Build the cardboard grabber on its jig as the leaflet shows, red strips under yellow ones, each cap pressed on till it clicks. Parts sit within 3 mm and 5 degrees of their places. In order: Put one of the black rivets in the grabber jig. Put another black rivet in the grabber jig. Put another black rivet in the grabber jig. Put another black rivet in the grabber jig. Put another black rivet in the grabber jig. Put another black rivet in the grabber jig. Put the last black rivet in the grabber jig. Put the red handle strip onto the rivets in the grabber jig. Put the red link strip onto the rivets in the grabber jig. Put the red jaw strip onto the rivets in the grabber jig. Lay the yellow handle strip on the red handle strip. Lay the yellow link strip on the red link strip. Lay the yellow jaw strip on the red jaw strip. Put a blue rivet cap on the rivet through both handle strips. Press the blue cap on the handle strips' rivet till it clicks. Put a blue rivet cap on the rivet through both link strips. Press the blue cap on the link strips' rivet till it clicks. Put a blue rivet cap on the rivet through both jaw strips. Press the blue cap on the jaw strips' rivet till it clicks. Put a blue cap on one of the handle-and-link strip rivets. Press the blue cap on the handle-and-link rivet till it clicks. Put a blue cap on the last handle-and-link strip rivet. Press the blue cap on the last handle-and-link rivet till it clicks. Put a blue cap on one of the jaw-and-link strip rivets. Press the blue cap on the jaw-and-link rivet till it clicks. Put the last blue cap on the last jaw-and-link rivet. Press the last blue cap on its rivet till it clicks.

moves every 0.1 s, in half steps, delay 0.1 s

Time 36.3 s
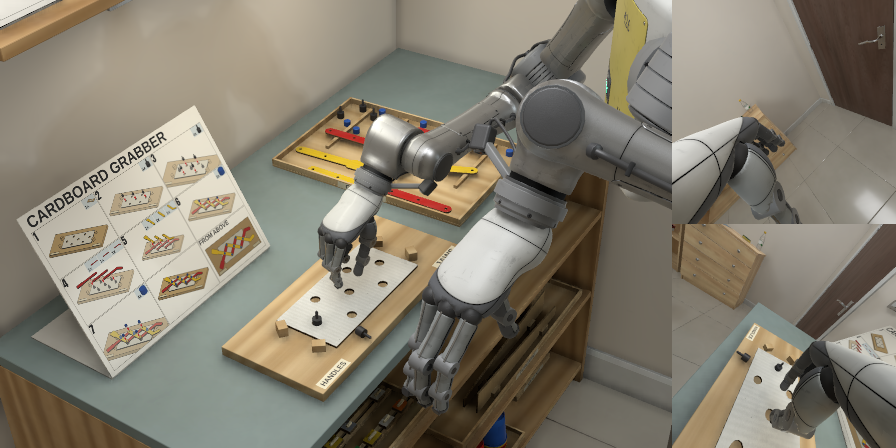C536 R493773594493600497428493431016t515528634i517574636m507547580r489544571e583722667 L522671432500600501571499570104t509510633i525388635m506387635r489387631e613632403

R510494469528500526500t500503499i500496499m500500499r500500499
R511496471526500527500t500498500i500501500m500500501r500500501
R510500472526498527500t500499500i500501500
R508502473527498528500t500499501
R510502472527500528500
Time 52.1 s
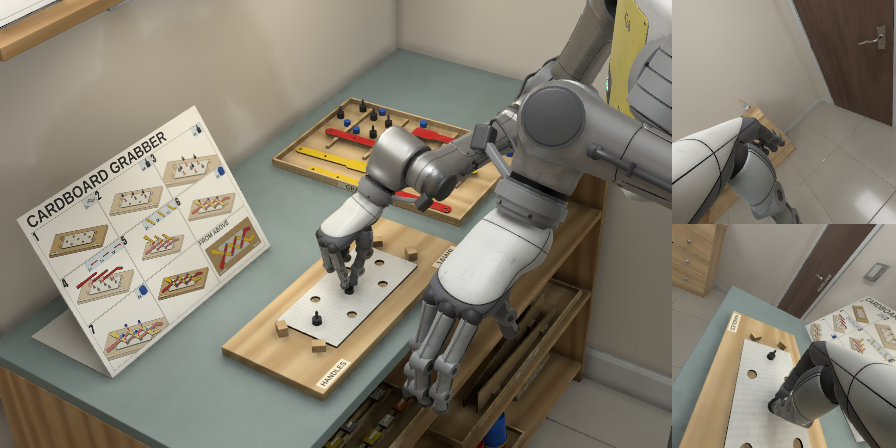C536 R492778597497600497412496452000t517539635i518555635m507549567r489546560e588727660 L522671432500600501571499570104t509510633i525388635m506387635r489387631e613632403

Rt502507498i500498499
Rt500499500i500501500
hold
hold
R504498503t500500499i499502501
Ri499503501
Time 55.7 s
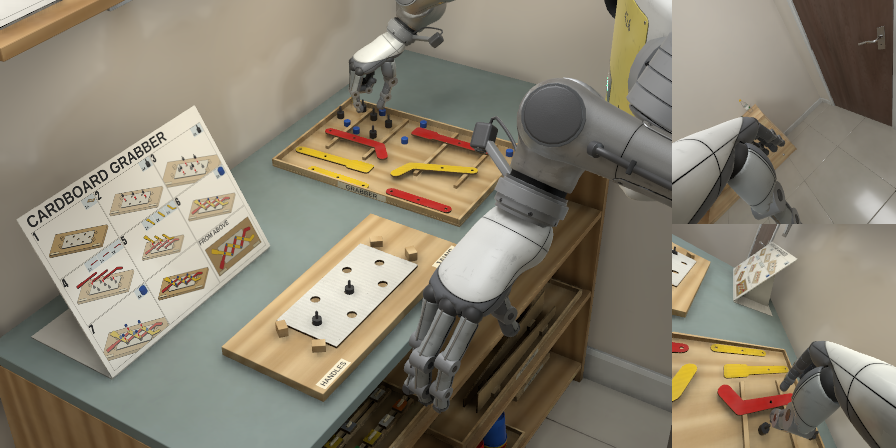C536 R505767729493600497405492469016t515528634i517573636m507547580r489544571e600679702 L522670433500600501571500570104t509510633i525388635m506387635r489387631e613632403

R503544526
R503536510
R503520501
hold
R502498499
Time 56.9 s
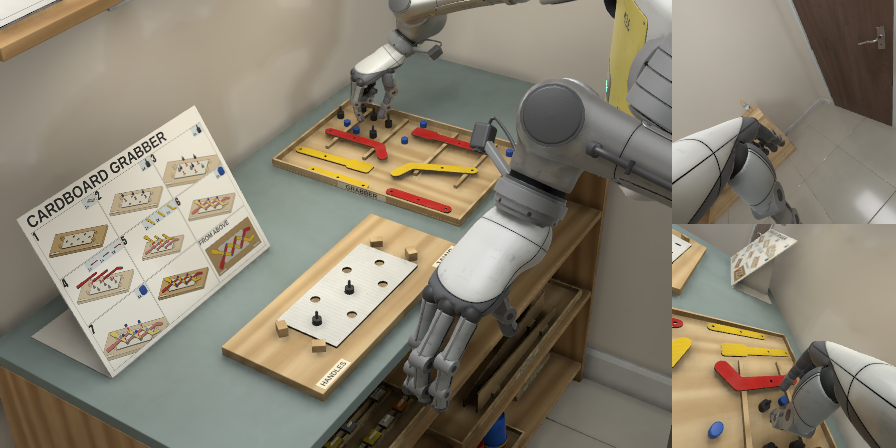C536 R506776734494600498405493471015t515528634i517573636m507547580r489544571e593687698 L522670433500600500571500570104t509510633i525388635m506387635r489387631e613632403

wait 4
R502508492t501503500i500495499
R504518486t501504500i500494499
R505520488t501504500i500494500
R503516494t501504500i500496500
R501512497i500496500
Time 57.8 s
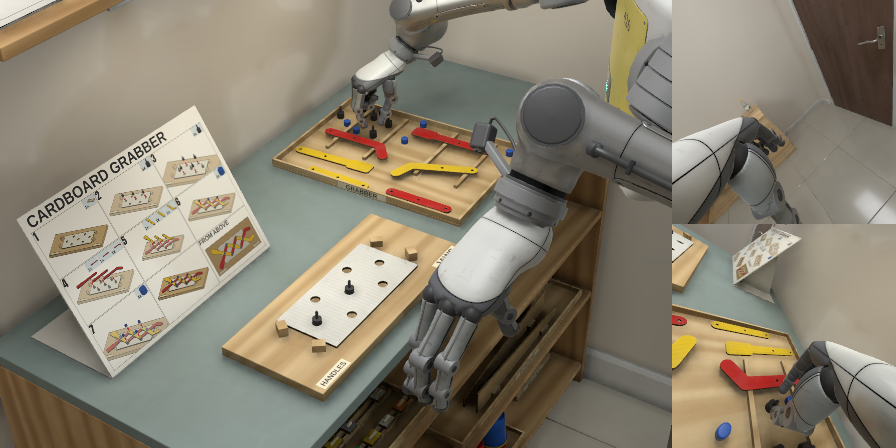C536 R506780732494600498405493471009t516532634i517568635m507547580r489544571e593689697 L522670433500600500571500570104t509510633i525388635m506387635r489387631e613632403

R502508499t500503500i500495500
Rt500503500i500495500
Rt501504500i501495500
Rt501504500i501495500
Rt501504500i501495500
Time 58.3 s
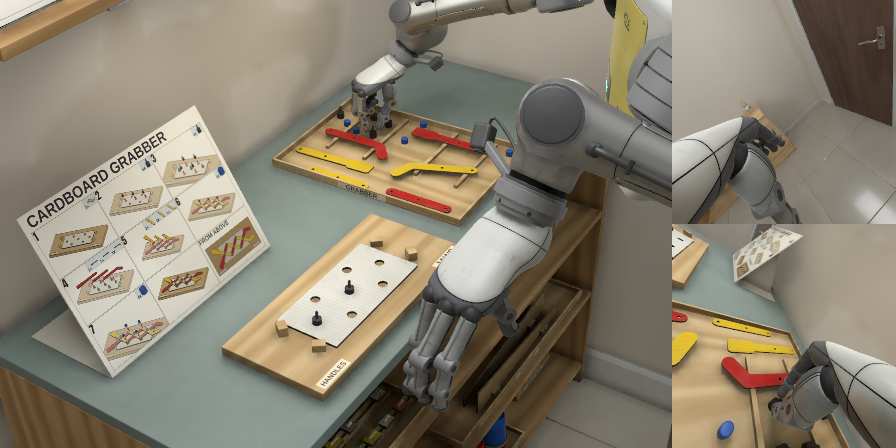C536 R506782732494600498405493471001t516537634i517561636m507547580r489544571e592690696 L522670433500600500571500570104t509510633i525388635m506387635r489387631e613632403

Rt500504500i500495500
Rt500504500
Rt500502499i500496498
Rt500506498i501492497m500500498r500500499
R502494499t501510496i502489495m500500496r500500497
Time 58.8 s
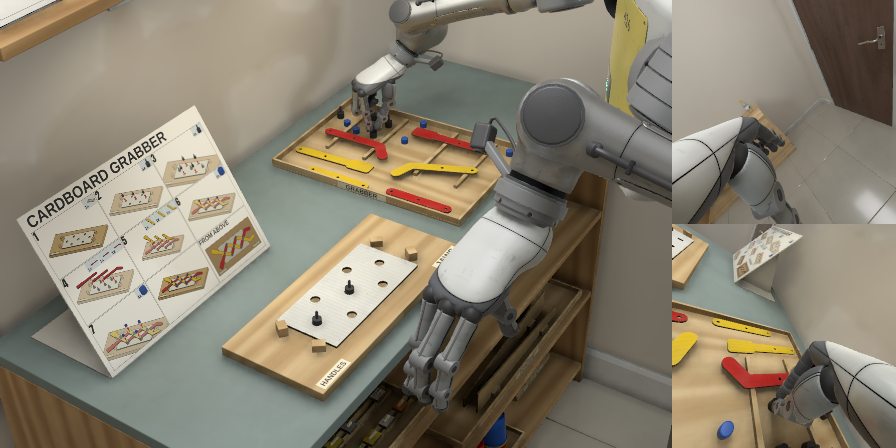C536 R506782732494600498405493471000t517539634i518557636m507547580r489544571e592690696 L522670433500600500571500570104t509510633i525388635m506387635r489387631e613632403

R501476497t501511496
R502454495500498500500t501512496i502489496m500500497r500500497
R502434478500492500500t500507498i501493498m500500497r500500497e531450526
R504426457498486501500t500504499i501496499m500500497r500500497e536442528
R503438427498480501500t500505499i501494498m500500497r500500497e538446523
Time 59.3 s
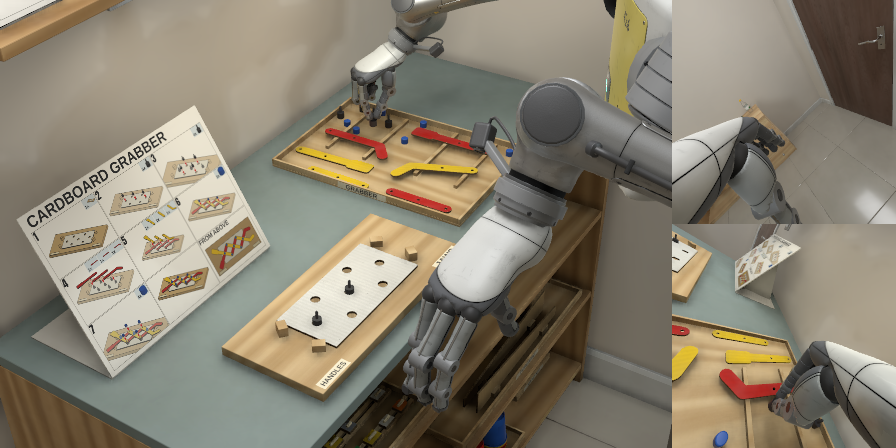C536 R506772729494600498406493467000t517540634i518557636m507547575r489544566e596685700 L522670433500600500571500570104t509510633i525388635m506387635r489387631e613632403

R503460402498478501500t500507498i501493497m500500497r500501497
R503482386500478500500t500508498i501492497m500500497
R503492382498478501500t501510497i502491497m500500497r500501498
R501496383498478501500t501511497i502490497m500501497r500501498
R502500384497478499500t501511496i502489496e497492502
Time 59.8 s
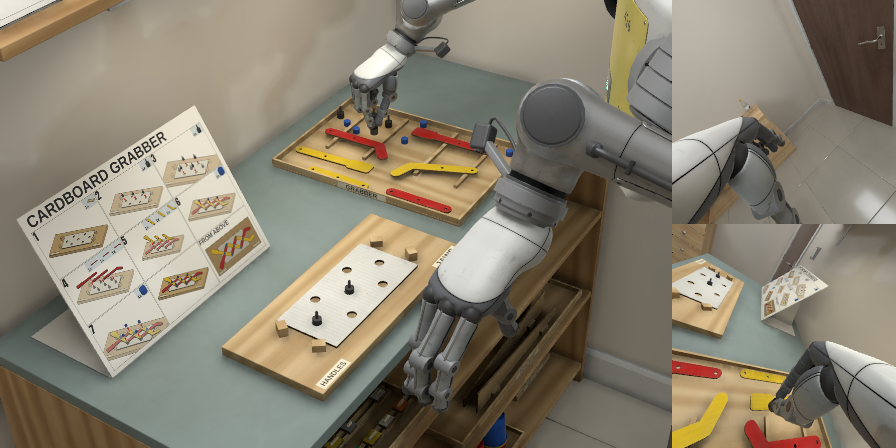C536 R506765704494600497414493450000t517540634i518557636m507547570r489545562e604674704 L522670433500600500571499570104t509510633i525388635m506387635r489387631e613632403

R502500384499478498500t500511497i501488496r500501498
R502498384500478500500t500510497m500501499
R502498384498478501500t500509497i501490496
R502498384498478501500t500506498i501494498
R502498384498478501500t500505498i501495498m500500502r500500502
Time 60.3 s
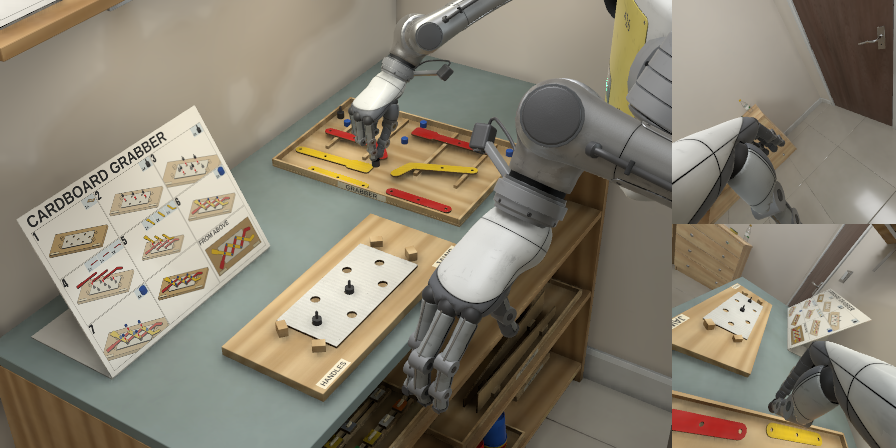C536 R506765674495600496425493434000t517540634i518556636m507549568r489546560e603674704 L522670433500600500571499570104t509510633i525388635m506387635r489387631e613632403

R502498384500478500500t500505498i501496498r500499502
R502498384499480498500t500505498i501495498m500499503r500499503
R502498384497480499500t500505499
R502498384498478501500t500505499m500499502
R502498387500478500500
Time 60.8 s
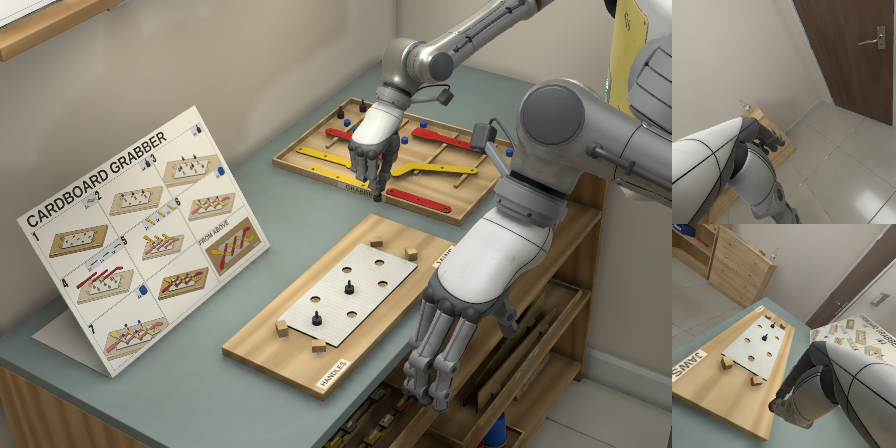C536 R506765644496600495438494421000t517540634i518557635m507548571r489545563e597683700 L522670433500600500571499570104t509510633i525388635m506387635r489387631e613632403

R502504392500478500500
R502512401498480501500
R504526420498484501500
R502538442500486500500
R502542467
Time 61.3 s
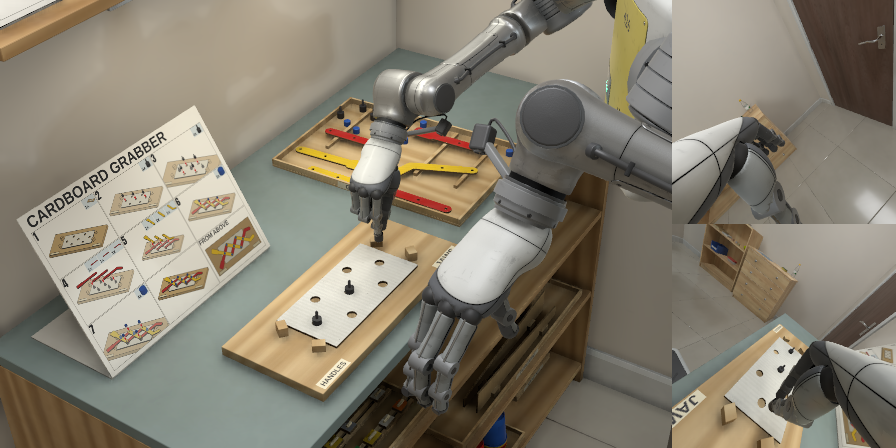C536 R506769619497600494453494412000t517540634i518557636m507547572r489545563e589696692 L522671432500600501571499570104t509510633i525388635m506387635r489387631e613632403

R501536486t500505498i501494498r500500501
R503522498498500501500t500505499
Rt500505499
Rt500505499
Rt500505498
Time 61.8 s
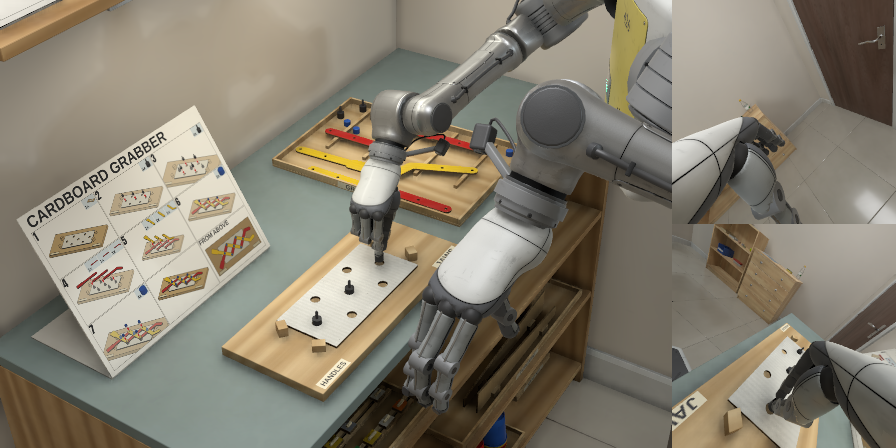C536 R506775616497600494455493411000t517540634i518557635m507547572r489545564e586702688 L522670432500600501571499570104t509510633i525388635m506387635r489387631e613632403

hold
hold
hold
R504500503
hold
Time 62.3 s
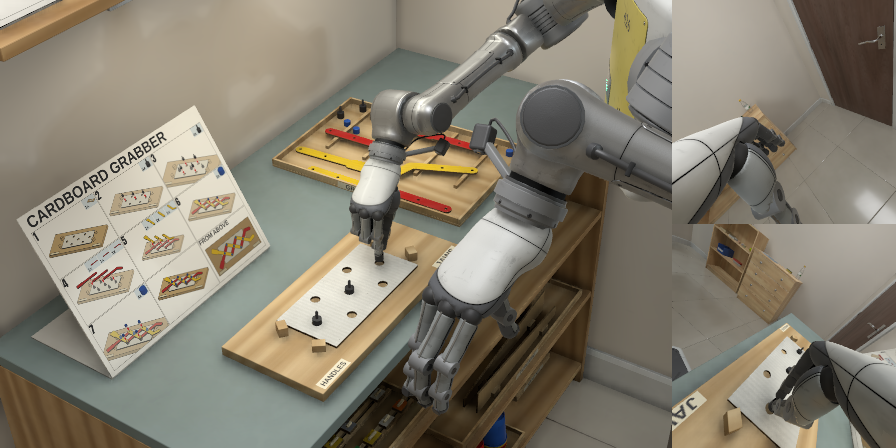C536 R506775616497600494455493411000t517540634i518557635m507547572r489545564e586701688 L522671432500600501571499570104t509510633i525388635m506387635r489387631e613632403

hold
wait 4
R500502500
R500504500498500501500
R502506499
R503506501
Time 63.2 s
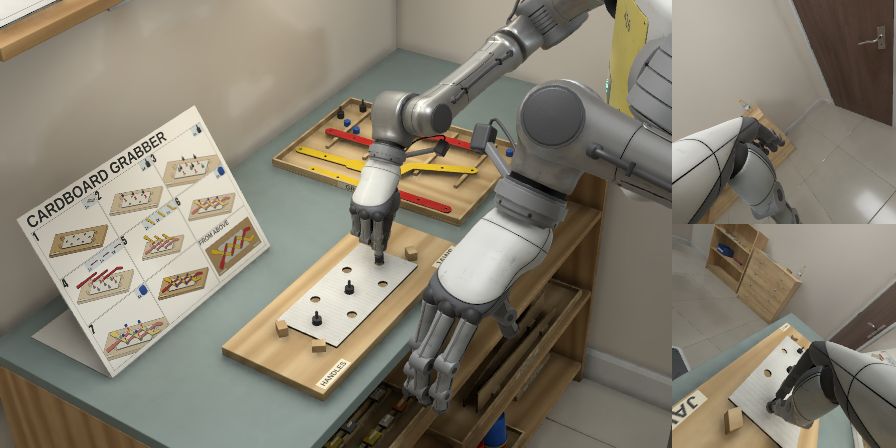C536 R506776616497600494455493411000t517540634i518557635m507547572r489545564e587702688 L522671432500600501571499570104t509510633i525388635m506387635r489387631e613632403

R503508501
R501510502
hold
hold
R503500501
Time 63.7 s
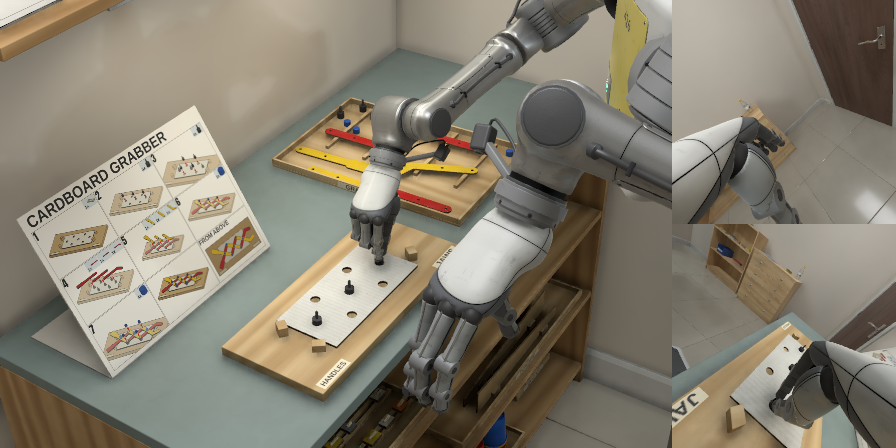C536 R506778616497600493455492411000t517540634i518557635m507547572r489545564e587703688 L522671432500600501571499570104t509510633i525388635m506387635r489387631e613632403

hold
hold
hold
R503498501t500503499i500498499
Rt500499500i500499500
Ri500501500
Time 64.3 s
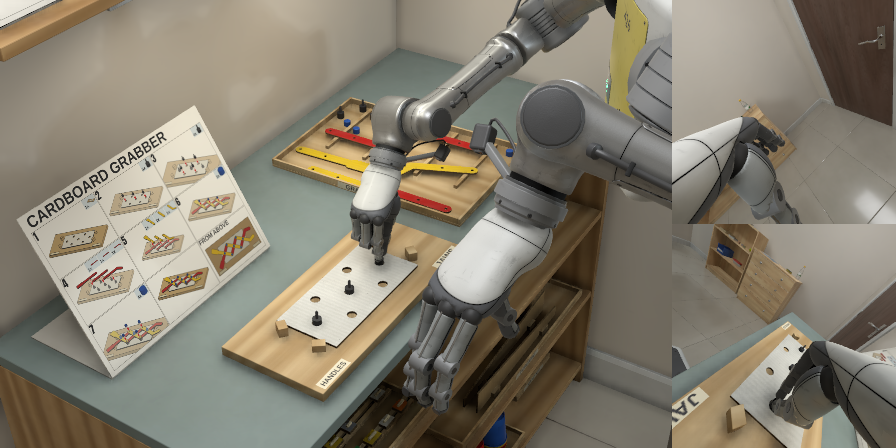C536 R506778616497600493455493411000t517540634i518557635m507547572r489545564e587703688 L522671432500600501571499570104t509510633i525388635m506387635r489387631e613632403

Rt500499500
Rt500499500i500501500
R501498502t500499500i500502500
R502496503t499495500i499505500
R502494503t499492500i499511500m500499503r500499503
R504482503t498490500i498513500m500500506r500499505
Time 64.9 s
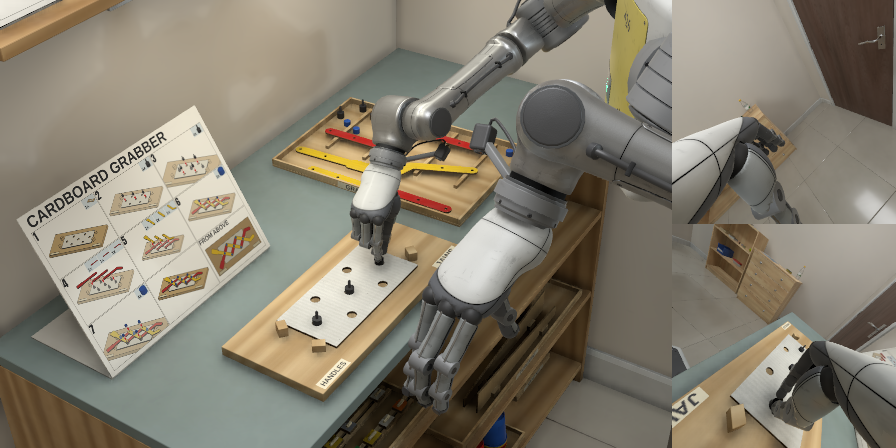C536 R506778616497600493455493411000t516537634i518559636m507547572r489545564e587702688 L522671432500600501571499570104t509510633i525388635m506387635r489387631e613632403

R503466505i499510500r500499505
R503446521500506500500t499497500m500500505r500499504
R505438543498516501500m500500502
R509452575498526501500t500501500m500500502
R511474602500534500500r500500501
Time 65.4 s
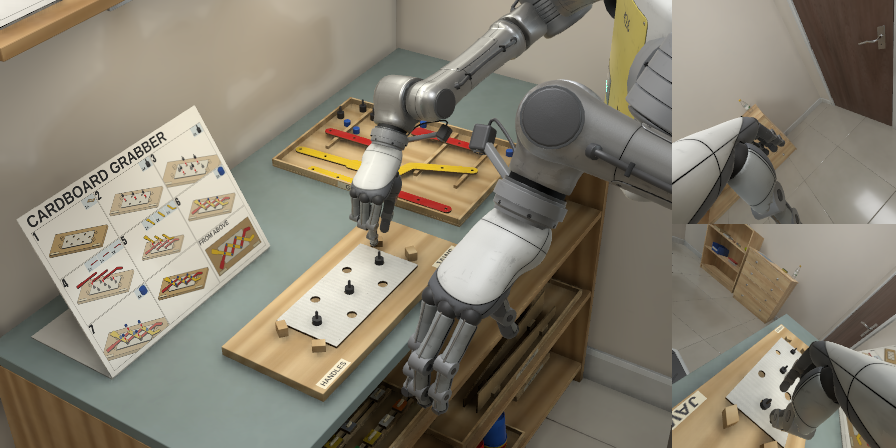C536 R506768621496600493451492413015t515528634i517572635m507547579r489544570e590697692 L522671432500600501571499570104t509510633i525388635m506387635r489387631e613632403

R511490615500538500500
R511498615500538500500
R511500615500538500500e560474513
R509500616502538499500
R509500616502538499500
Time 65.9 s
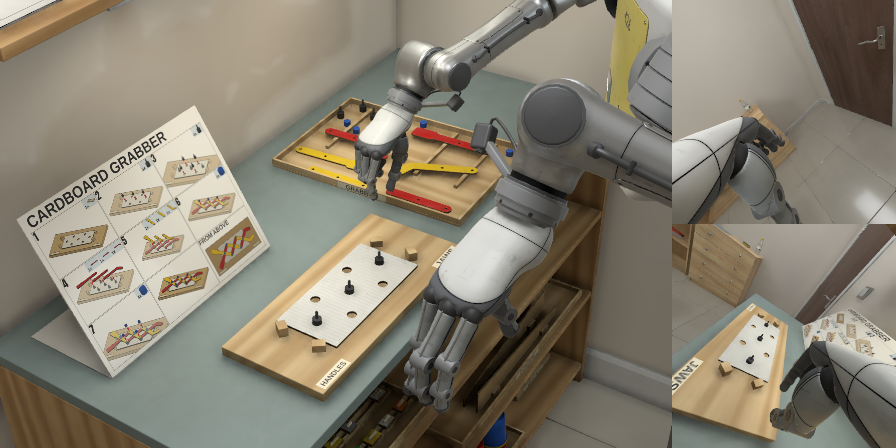C536 R509765648494600494426492433015t515529634i517572636m507547580r489543571e605686699 L522670433500600501571499570104t509510633i525388635m506387635r489387631e613632403

R509500616503538501500
R510500613501538502500
R510500613501538502500
R508500614502538499500
R508500614502540499500
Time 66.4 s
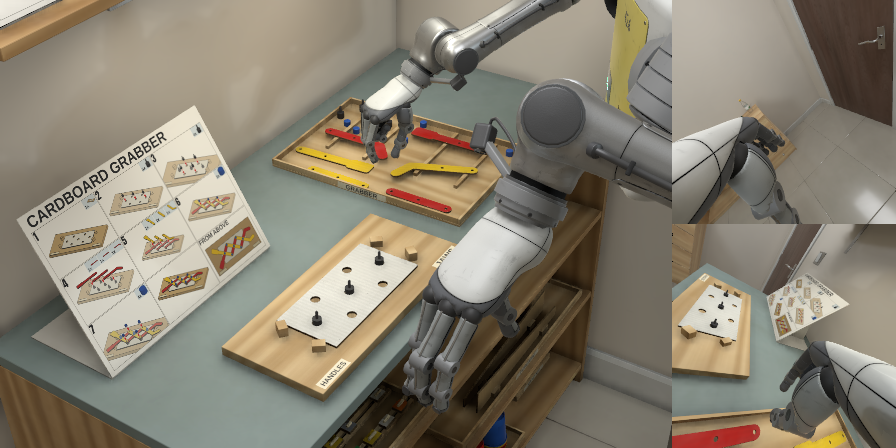C536 R511765678493600496408492462015t515529634i517572636m507547580r489543571e616680700 L522670433500600501571499570104t509510633i525388635m506387635r489387631e613632403

R508500614502540499500
R511502615503538501500
R510500613503538501500
R510500613502538499500
R508500614502540499500
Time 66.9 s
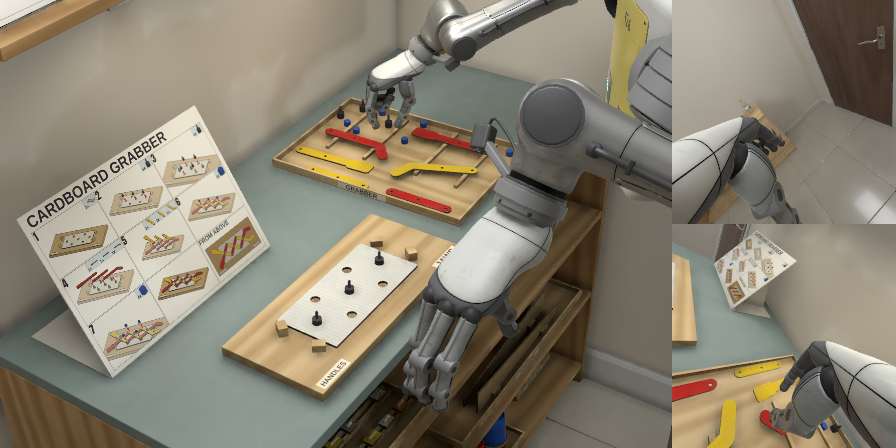C536 R513765708493600499400493495015t515529634i517572636m507547580r489544571e621681700 L522670433500600501571499570104t509510633i525388635m506387635r489387631e613632403

R507500615503538501500
R507508608503538501500
R507516599500536500500
R508534576500530500500
R504546553502524499500
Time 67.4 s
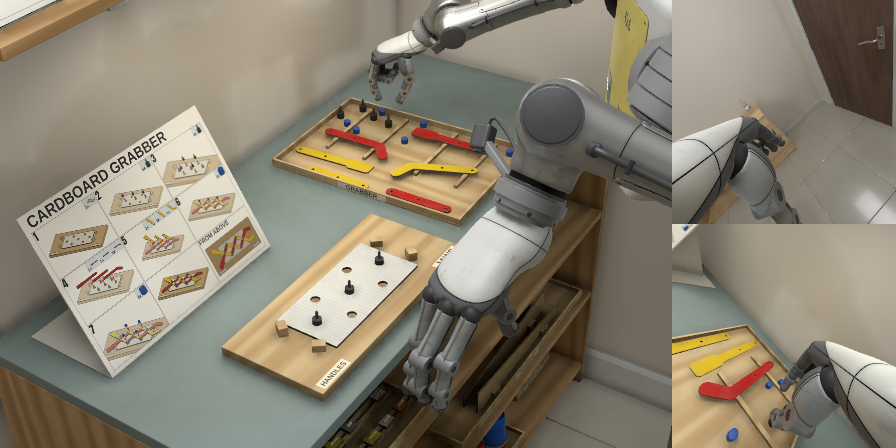C536 R515766737493600501404493528015t515529634i517572636m507547580r489544571e618685698 L522670433500600501571499570104t509510633i525388635m506387635r489387631e613632403

R504548528503516498500
R501538511
R500522500
R499508498
R501500497501500502500
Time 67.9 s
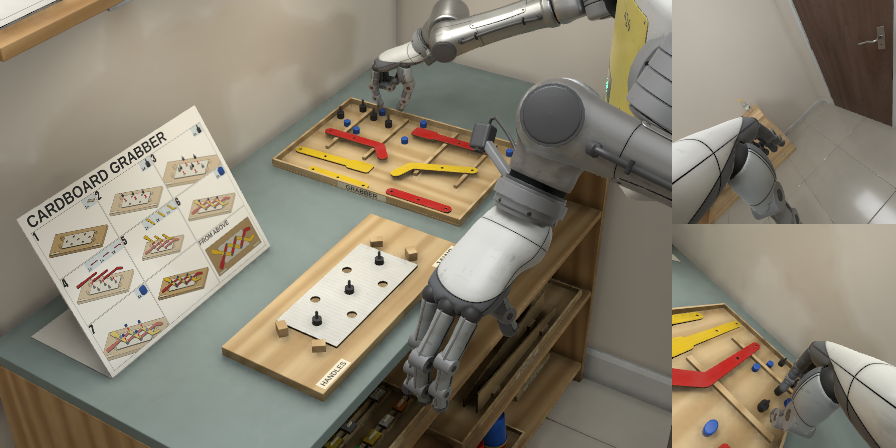C536 R516776745494600502408493539015t515529634i517572636m507547580r489544571e613694695 L522670433500600500571500570104t509510633i525388635m506387635r489387631e613632403

hold
hold
hold
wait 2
R503498496
hold
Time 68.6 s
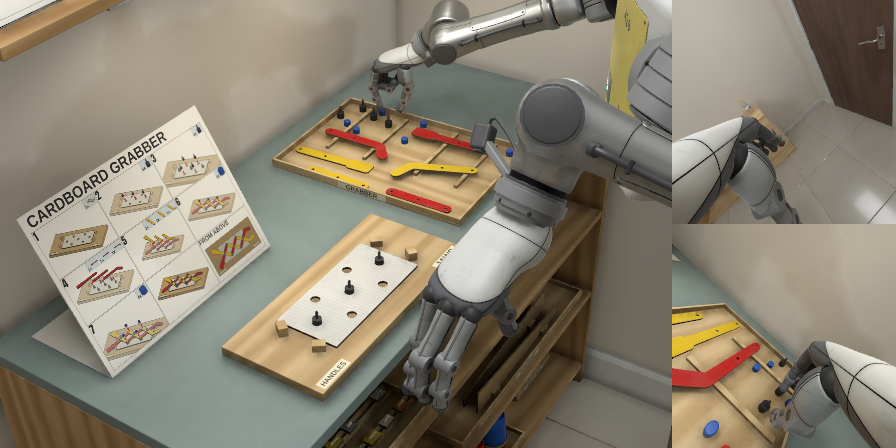C536 R516776744493600502408493539015t515529634i517572636m507547580r489544571e613694694 L522670433500600500571500570104t509510633i525388635m506387635r489387631e613632403

hold
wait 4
R497508495t501503500i500496500
R495518491501498497500t501504500i500495500
R495522491i500495500
R498516497500500500500t500503500i500494500
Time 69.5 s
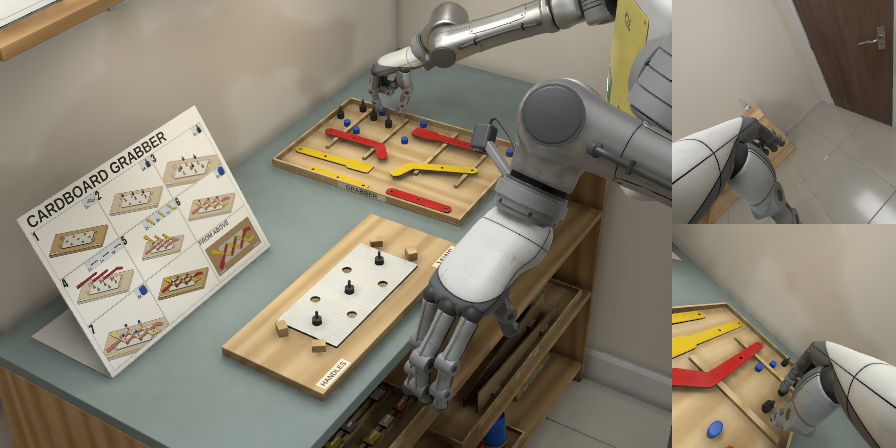C536 R515778743494600502408493539011t515531634i517570636m507547580r489544571e612695693 L522670433500600500571500570104t509510633i525388635m506387635r489387631e613632403

R501512497t500503500i500495500
R503506498t501503500i501494500
Rt501503500i501494500
Rt501503500i501494500
Rt500503501i500494500
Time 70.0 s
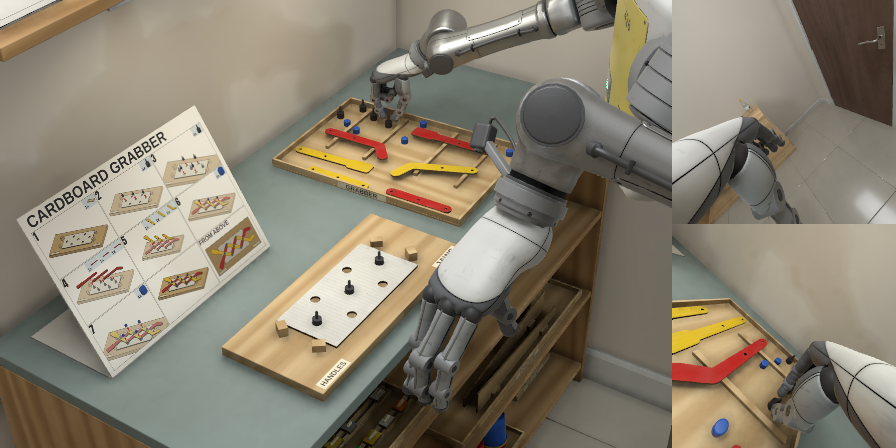C536 R515782743494600502408493539003t516535634i517562636m507547580r489544571e611697692 L522670433500600500571500570104t509510633i525388635m506387635r489387631e613632403

Rt500503500i500495499
Rt500504500
Rt500502500
Rt501506499i501495499m500500499r500500499
Rt501509497i502490497m500500497r500500497
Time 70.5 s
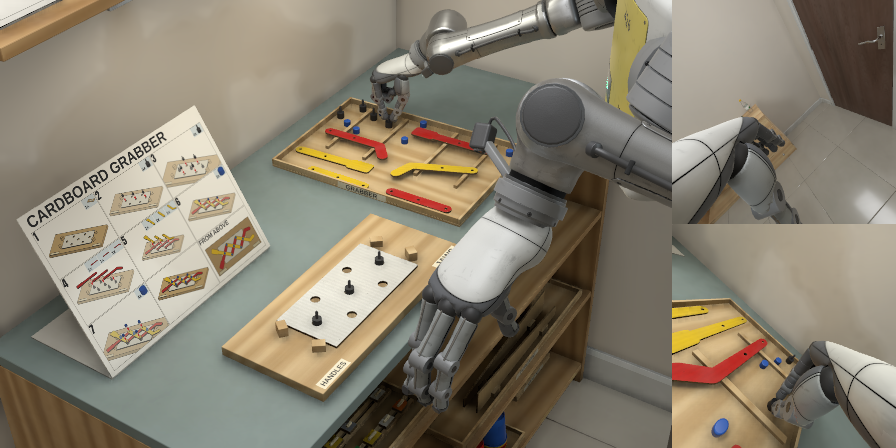C536 R515782743494600502408493539000t516538635i518557636m507547580r489544571e611697692 L522670433500600500571499570104t509510633i525388635m506387635r489387631e613632403

R502496499t501512496i502487496
R502478499t501511496m500500496r500500497
R500458496500498500500t501512496i502487495m500500497r500500497
R497436483500494500500t501512496m500500497r500500497
R494428464500488500500t501513496m500500497r500500497
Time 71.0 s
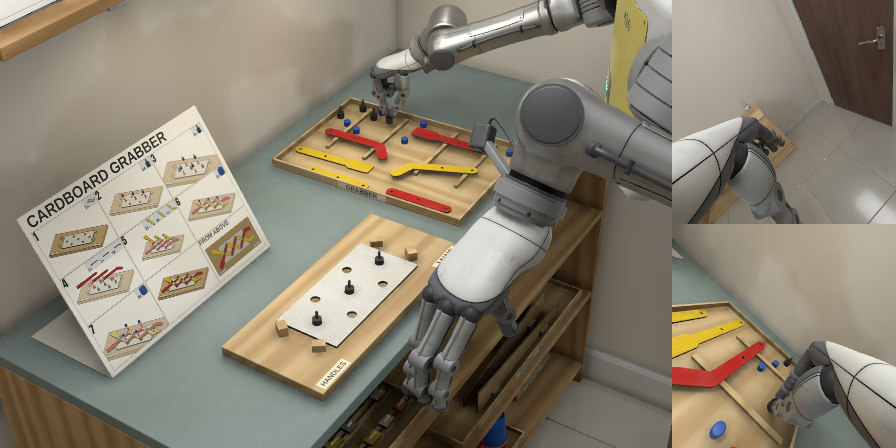C536 R515778743494600502408493538000t517539634i518555635m507547576r489544567e612695694 L522670433500600500571500570104t509510633i525388635m506387635r489387631e613632403

R487436436500484500500t501513496m500500497r500501497
R481456412500482500500t501513496i502488496m500500497r500501497
R479480395500482500500t501513496m500500497r500501497
R477492392498482501500
R476498390497482499500t501512496m500501497r500501498
